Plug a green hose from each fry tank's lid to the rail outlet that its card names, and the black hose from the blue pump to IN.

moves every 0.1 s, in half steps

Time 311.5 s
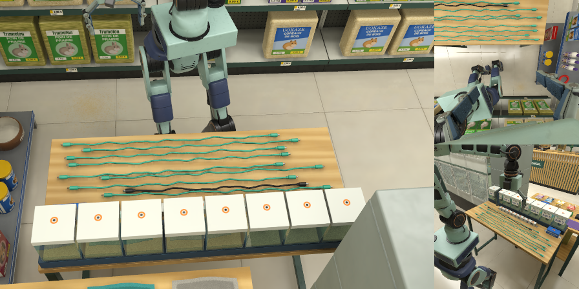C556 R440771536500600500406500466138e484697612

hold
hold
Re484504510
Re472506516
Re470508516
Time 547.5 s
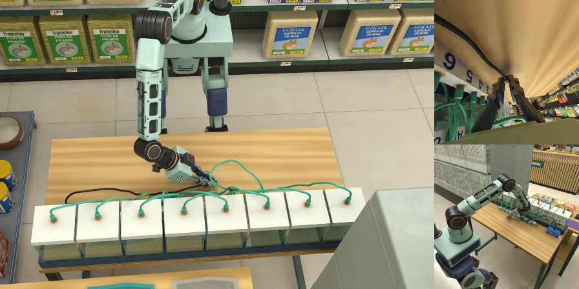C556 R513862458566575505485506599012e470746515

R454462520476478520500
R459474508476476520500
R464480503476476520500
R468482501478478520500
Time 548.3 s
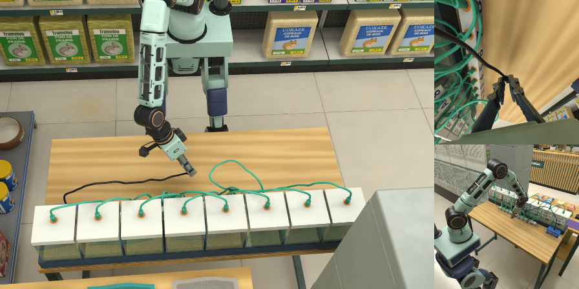C556 R498852461542591494450528582012e474725528

R468482501476478520500
R468480501476478520500
R466480501476478520500
R466482501476478520500
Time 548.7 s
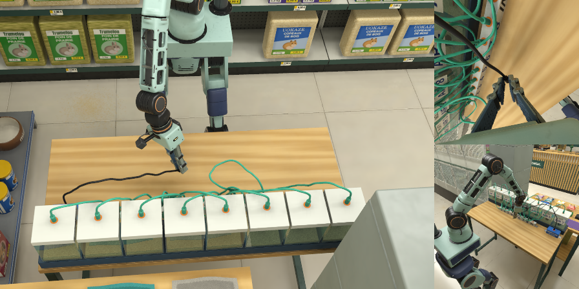C556 R489847462528594482431533564012e475718535

R466482499476478520500
R466484497476478520500
R465486491476478522500
R463490482476478522500
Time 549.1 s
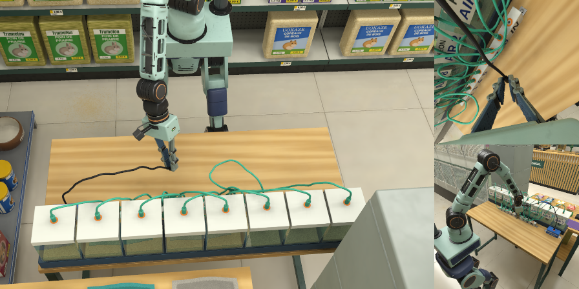C556 R482844461518593468416532545012e473713542

R464494475476478520500
R463498466476478520500
R462500460476478520500
R462504454476478520500
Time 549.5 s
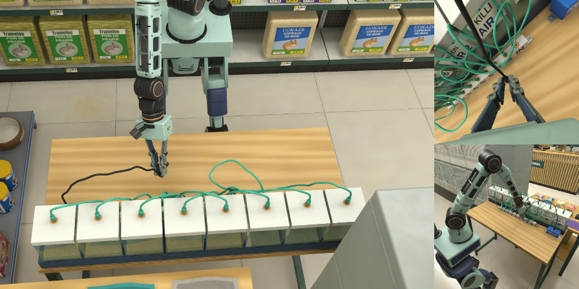C556 R474843454511588454406524525012e467714543

R459504450474478520500
R459506448474478520500
R461504448474478518500
R465504450476478518500
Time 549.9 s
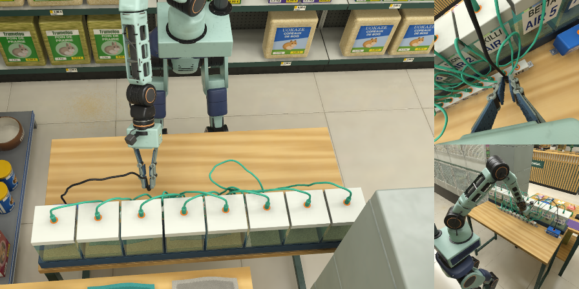C556 R466844444507581442401514507012e455721541

R466504457478482516500
R473504465481486514500
R482504476487490511500
R489502487493494505500
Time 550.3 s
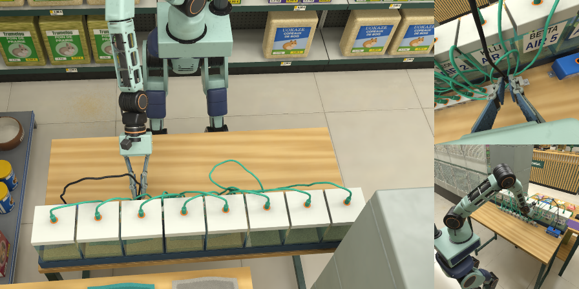C556 R459845436506572431400502493012e446728540

hold
R498500498498500500500
hold
hold
